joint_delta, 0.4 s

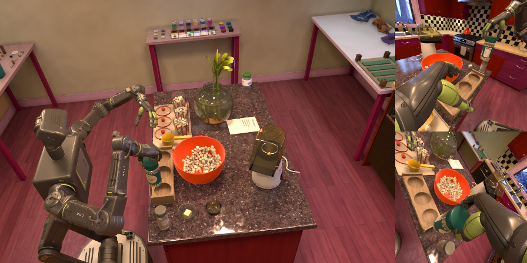R joints 108 39 -65 105 92 -92 37, 442 -99 1254, -1 0 -100, 85 53 0, 57, tips 15 10 124, 24 82 125, 6 82 125, -10 43 56, -22 41 51. L joints 46 70 -20 97 132 -79 0, 405 270 1177, -32 -66 -68, -78 59 -20, 92, tips 15 7 125, 21 -100 125, 4 -100 125, -12 -101 121, -28 -100 104. Torso joints 449. Base. Camera 582 -1077 2267, 6 74 -66, 99 -15 -7

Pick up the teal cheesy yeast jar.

R500501501501501500500485t502533493i498484498m500483496r499500500l500500500 L500501500502500501501500t500500500i500500500m500500500r500500500l500500500 B504515493
